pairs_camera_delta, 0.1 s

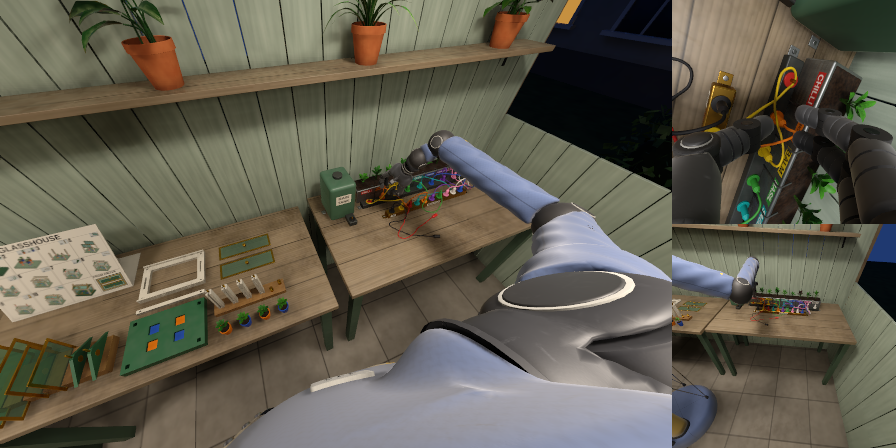R 258 -181 1121, -25 29 92, -58 -81 9, 21, tips 0 -22 177, 15 21 178, -15 21 178. Base. Camera 1734, 0 -66 -75

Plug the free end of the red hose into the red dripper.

position x=-6 y=+1 z=+5 rotation rx=+3.8 ry=-5.7 rz=-22.3 grip=-1 thumb thumb_x=+0 thumb_y=+0 thumb_z=+0 index index_x=+0 index_y=+0 index_z=+0 middle middle_x=+0 middle_y=+0 middle_z=+0 | base forward=+0 left=+0 turn_left=+0.0
